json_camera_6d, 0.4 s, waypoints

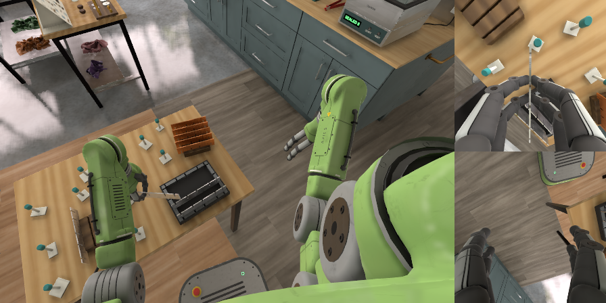R 276 -4 736, 0 54 84, -99 12 -8, 126, tips 18 -74 147, 18 74 147, -18 74 147, -18 -74 147. L -303 139 752, -1 54 84, 7 -84 54, 0, tips 18 6 146, 18 -7 146, -18 -6 146, -18 6 146. Base. Camera 1592, 0 -54 -84
{"right": {"position": [0.276, -0.004, 0.736], "rotation": [0.138, 0.836, -0.531, -0.990, 0.116, -0.076], "gripper": 0.126, "thumb": [0.018, -0.074, 0.147], "index": [0.018, 0.074, 0.147], "middle": [-0.018, 0.074, 0.147], "ring": [-0.018, -0.074, 0.147]}, "left": {"position": [-0.303, 0.139, 0.752], "rotation": [-0.997, -0.067, 0.031, 0.074, -0.841, 0.536], "gripper": 0.000, "thumb": [0.018, 0.006, 0.146], "index": [0.018, -0.007, 0.146], "middle": [-0.018, -0.006, 0.146], "ring": [-0.018, 0.006, 0.146]}, "base": [0.000, 0.000, 0.000]}

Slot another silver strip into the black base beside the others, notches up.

{"right": {"position": [0.277, -0.004, 0.736], "rotation": [0.138, 0.836, -0.531, -0.990, 0.115, -0.077], "gripper": 0.126, "thumb": [0.018, -0.074, 0.147], "index": [0.018, 0.074, 0.147], "middle": [-0.018, 0.074, 0.147], "ring": [-0.018, -0.074, 0.147]}, "left": {"position": [-0.190, 0.108, 0.781], "rotation": [-0.897, 0.372, -0.238, -0.442, -0.759, 0.478], "gripper": 0.000, "thumb": [0.018, -0.019, 0.130], "index": [0.018, 0.027, 0.123], "middle": [-0.018, 0.030, 0.121], "ring": [-0.018, -0.027, 0.122]}, "base": [0.000, 0.000, 0.000]}
